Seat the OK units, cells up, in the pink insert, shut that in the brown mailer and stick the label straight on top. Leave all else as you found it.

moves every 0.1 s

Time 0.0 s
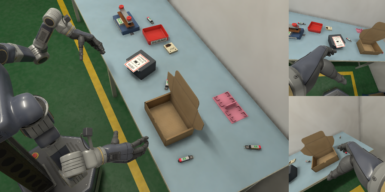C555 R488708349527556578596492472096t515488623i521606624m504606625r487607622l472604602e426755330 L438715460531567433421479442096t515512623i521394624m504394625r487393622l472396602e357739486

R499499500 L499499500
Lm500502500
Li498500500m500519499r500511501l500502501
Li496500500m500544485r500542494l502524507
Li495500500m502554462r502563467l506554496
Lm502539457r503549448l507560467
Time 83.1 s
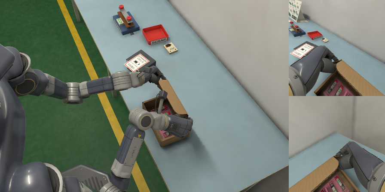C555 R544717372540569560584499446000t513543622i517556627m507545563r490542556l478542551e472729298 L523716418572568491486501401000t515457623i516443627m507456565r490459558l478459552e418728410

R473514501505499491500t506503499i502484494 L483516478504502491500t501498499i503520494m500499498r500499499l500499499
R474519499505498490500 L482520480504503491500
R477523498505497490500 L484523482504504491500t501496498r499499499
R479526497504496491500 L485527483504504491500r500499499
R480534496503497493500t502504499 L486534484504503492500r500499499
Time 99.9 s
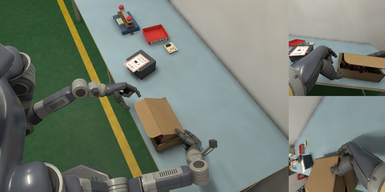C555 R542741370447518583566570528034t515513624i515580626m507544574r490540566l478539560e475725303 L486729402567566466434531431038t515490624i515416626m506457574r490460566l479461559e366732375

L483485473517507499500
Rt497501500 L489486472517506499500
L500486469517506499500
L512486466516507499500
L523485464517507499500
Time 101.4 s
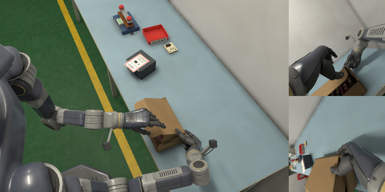C555 R542741370447518583566570528033t515513624i515580626m507544574r490540566l478539560e475725303 L511713359565576505425565495038t515490624i515416626m506457574r490460566l479461560e401737385

hold
Rt497502500
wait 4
L499500501
Rt497502500
hold
hold
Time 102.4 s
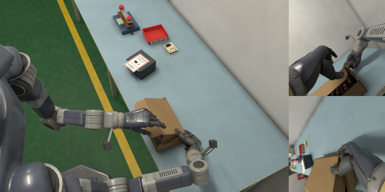C555 R542740370447517583566570528033t515514624i515580626m507544574r490540566l478539560e475725303 L511714359565576504425566495038t515490624i515416626m506457574r490460566l479461560e401737385

L499507500
L499515500500499500500
R498500500 L500518501
L502517501
L504517503
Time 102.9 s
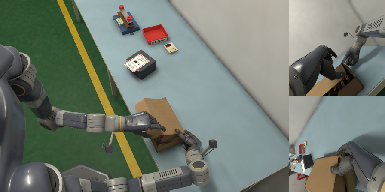C555 R541741370447518583566570528032t515514624i515580626m507544574r490540566l478539560e475725303 L512721359565576505425565495038t515490624i515416626m506457574r490460566l479461560e397738385

R499500500 L507516504
R499501500501500499500 L510513505
L512511506t500499500
Rt498501500 L513508506
L513506506t500498500
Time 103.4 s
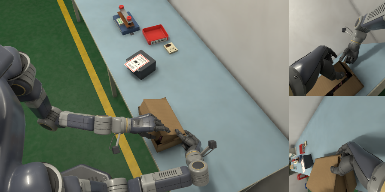C555 R541741370447517583566569528033t514514624i515580626m507544574r490540566l478539560e475726303 L517728361565576505424565494040t516492624i515416626m506457574r490460566l479461560e398737385

L509503504t500497500
L504501502
Lt499496501
L501500501
Lt499495500
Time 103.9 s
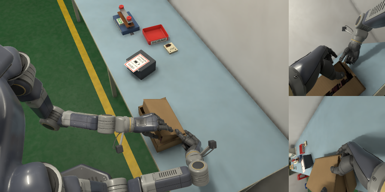C555 R541741370447517583566569528032t514514625i515580626m507544574r490540566l478539560e475726303 L520729362565576505424565494040t516492625i515416626m506457574r490460566l479461560e399737385

Lt499495500
Rt498500500 Lt499495500
hold
hold
R498500499501500496500 L499503500t498495500
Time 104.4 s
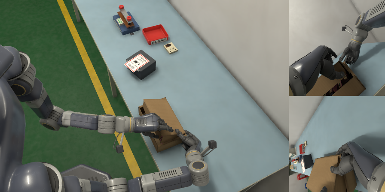C555 R541741370447517583567569528033t515514625i515580626m507544574r490540566l478539560e475726303 L520729362565576505424565494039t516490625i515416626m506457574r490460566l479461560e399737385

R497501499503499493500t499500499 L498506500t498495499
R496502499504499490500 L497507500
R496502499505500487500 L497507500
R495503499505500487500t495499500 L498507500
R495504499504500489500 L498505500
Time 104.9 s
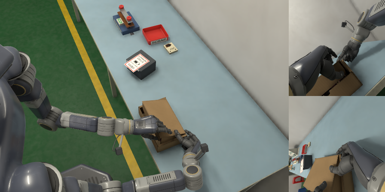C555 R541741369450521584579552534032t520515624i515580626m507544574r490540566l478539560e469729302 L519733362565576505424565494037t515489624i515416626m506457574r490460566l479461560e397738385

R496504500503500492500t492499500 L499502500500500499500
R496503500502499494500t490498500 Lt499497500
Rt489498500
Rt488498500
R496504500500500499500t486497500
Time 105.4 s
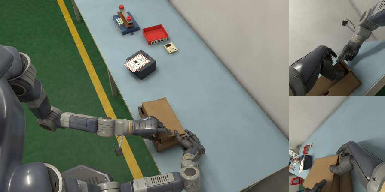C555 R541741369452521585582546535031t520516625i515580626m507544574r490540566l478539560e467730301 L519734362565576505425565494039t515491624i515416626m506457574r490460566l479461560e396738385

Rt485497499
R496504501
Rt484496498 Lt498494501
Rt483496498 L498497501t499497501i500504500
R496505500500499497500t483496498 L489493500501501502500t499499500i500512500
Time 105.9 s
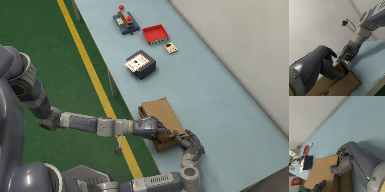C555 R541742369452521585582545535032t517515624i515580626m507544574r490540566l478539560e467730301 L518733362565576505424565494039t515492625i515419626m506457574r490460566l479461560e396738385

R495505499501499494500t483496499 L480489500501502506500t499501500
R495504498502499493500 L480490506500504511500t500499500i501500500
R497502499503500494500t491498499 L484493511500506515500t501489499i501507498m500500499r500500499l500500499
Rt494499499 L488495514500507517500t500498500i500505500m500499500r499500500l499500500
Rt495500499 L488496515500507517500t500493500r500500501l500500501
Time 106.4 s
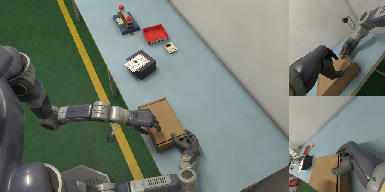C555 R540743369454522586585537537035t509511624i515580626m507544574r490540566l478539560e465731300 L509730367545589500411545502029t515487625i515430625m506456574r490460566l478461559e398737385

Rt497500500 L488496515501507517500t500493500i500498500m500500501r500500501
Rt498501500 L489498514501506517500t501488499i501508498m500500499r500500499l501500499
Rt499502500 L495507513500505514500t500498500i500501500m499500500r500500499l500500499
Rt499502500 L501519512500504510500t499499500i499498501
Rt500502500 L502527507500502505500t500491499i500505499m500500499r500500499l500500499
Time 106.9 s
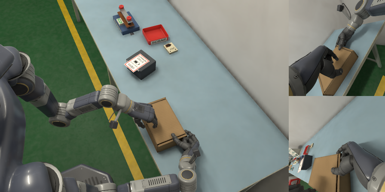C555 R540743369453522586585537537035t510512624i515580626m507544574r490540566l478539560e465731300 L506735374521598498403522512020t515479624i515431625m506456574r490460565l478461559e408736388

Rt501503500 L501528503t500497500i500499500m500500501r500500501l500500501
Rt501503500 L500518500t500495499i500505499m501500500r500500501l501500500
Rt501503500 L499503501t499502501i499496501m500500501l501500501
R502498501498500503500t503501500 L497487505i499495501
R505497500497500506500t503500500 L494473512
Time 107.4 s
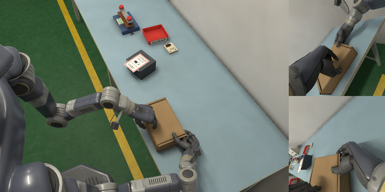C555 R540743369453523585584539536032t512514624i515580626m507544574r490540566l478539560e465731301 L505739375521598498403521512016t515475625i515432625m506456574r490460566l479461560e405737388

R511494493497500508500 L488468522t500501500i500499500
R515493484497500508500 L483470531
R517492477497500505500 L483475530
R514493477498500503500 L486481523
R508495486 L492489513
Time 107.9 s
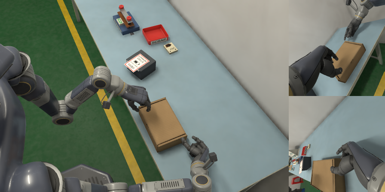C555 R548740360450521584579551534033t514514624i515580626m507544574r490540566l478539560e474726300 L498724389522598498403522511017t515476625i515431625m506456574r490460566l479461560e409735391

R502498495
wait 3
L499500500
R499499501
hold
hold
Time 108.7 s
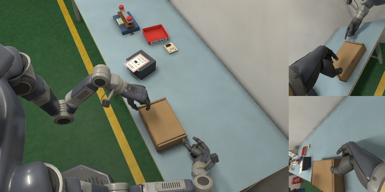C555 R549740360450521584579551534033t514514624i515580626m507544574r490540566l478539560e475726300 L498724390521598498403521511017t515476625i515431625m506456574r490460566l479461560e409735391

hold
R503487493t500508500i500491500 L492494512501496497500
R504474489500501501500t500512500i500488500 L485489524502492493500
R491471502499503505500t500503500i500497499 L479485533502488491500
R475475520498506509500t501510498i501490498m500500499r500500498l501500498 L476483538502486490500
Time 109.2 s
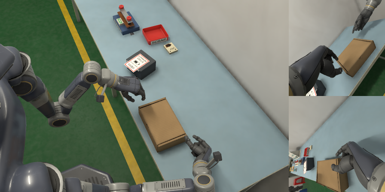C555 R548731358452520585578553532020t515523624i515571626m507544574r490540566l478539560e476726300 L493720399529596502404529501017t515476625i515431625m506456574r490460566l479461560e404737389

R466481531497507512500t500503500i500496500m500500501r499500500l501500500 L475482541502486489500
R463484535497508512500r500500501 L475482542503486489500
R463486537497508512500t500504499i500496499m499500500r500500501 L476483541503486489500
R463487536497508513500t501514497i502486496m500500497r500500497l500500498 L477483539503486489500
R463487536497508513500t500499500i500501500m499500500r500499500l499500500 L477482539503485489500
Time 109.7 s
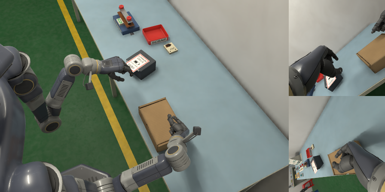C555 R528722379462515591566573515002t515534622i516558623m506544572r490540564l479539559e464731304 L480709424547586518417551477017t515476625i515431625m506456574r490460566l479461560e394738383

R463488536497508513500m500500501r500500501l500500501 L477482540503485489500
R463491537497508513500m500500502 L477483540502486489500
R463495538497509513500l501500500 L478484538502487490500
R464499539497509513500 L481486531502488492500
R464503539497508513500 L486490522502491494500
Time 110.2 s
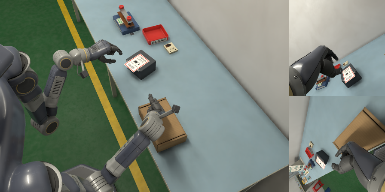C555 R508719401473513595548588501014t515526624i515567625m506544574r490540566l479539560e458731309 L469700444556576534435565461017t515476625i515431625m506456574r490460566l479461560e391738380

R465507539498508513500 L492494512502495496500
R466511538498509513500
R468514538497509513500 L500499499500500500500
R469517538497508512500 L500500498
R469520538497508512500
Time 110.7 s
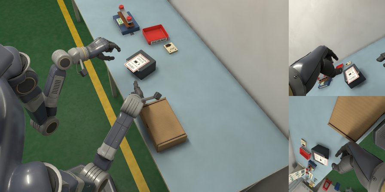C555 R491727422485514598526596491014t515526624i515567625m506544574r490540566l479539560e453730316 L468700446556574536437567460017t515476625i515431625m506456574r490460566l479461560e391738380

R469520537497508512500
R470520537497508512500
R472520537497507511500
R478518537498506510500
R486514536498505508500
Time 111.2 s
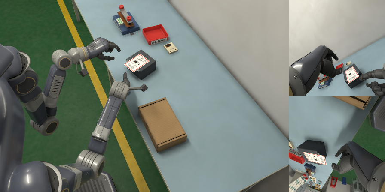C555 R477738444495517598504599483014t515526624i515567625m506544574r490540566l479539560e450724328 L468700446556574536437567460017t515476625i515431625m506456574r490460566l479461560e391738379

R496508530499503505500
R505503522
R507501512
R504500505
hold
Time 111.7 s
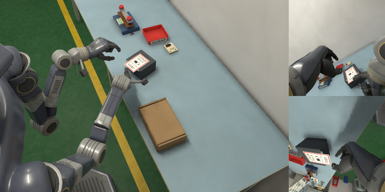C555 R478740453497517598501599483014t515526624i515567625m506544574r490540566l479539560e451717337 L468700446556574536437567460017t515476625i515431625m506456574r490460566l479461560e391738379

hold
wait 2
R500499498
R501499497 L501499498
hold
L500499498
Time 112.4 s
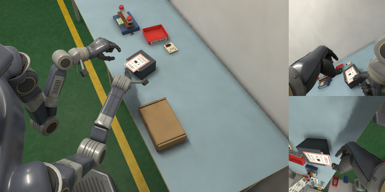C555 R479740452496517598501599483014t515526624i515567625m506544574r490540566l479539560e451717336 L468700446556574536437567460017t515476625i515431625m506456574r490460566l479461560e391738380

hold
hold
R503499509500499500500t501504500i500496500
R506500519
R508500520500499500500t500504500i500496500
R507501515t500503500i500496500
